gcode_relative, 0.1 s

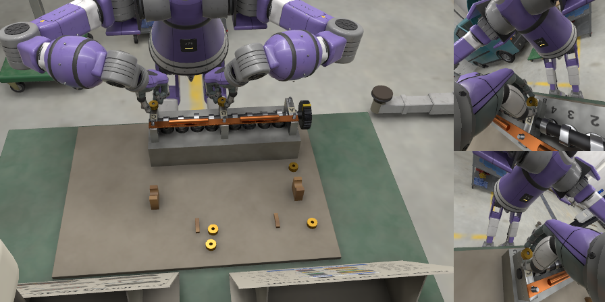R 353 -104 155, 0 1 -100, -81 59 0, 28, tips 15 25 124, 24 69 126, 6 68 125, -10 40 65. L 355 83 155, 1 -1 -100, 75 66 0, 18, tips 16 -31 124, 24 -66 126, 6 -64 125, -10 -40 61. Base. Camera 1259 5 1001, -65 7 -76, 9 100 1

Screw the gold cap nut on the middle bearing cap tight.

T1 G91 G1 X0.0 Y0.4 Z0.4 A-0.2 B-0.3 C11.7 S18.4
T1 M100 (thumb) 0.0 2.9 -0.5
T1 M100 (index) 0.0 -1.9 0.0
T1 M100 (middle) 0.0 -1.8 -1.0
T2 G91 G1 X-0.1 Y0.5 Z0.2 A-0.1 B0.0 C-12.1 S3.8
T2 M100 (thumb) 1.0 4.7 1.0
T2 M100 (index) 1.0 -3.2 0.2
T2 M100 (middle) 0.0 -2.4 0.4
T2 M100 (ring) 0.0 0.0 2.3
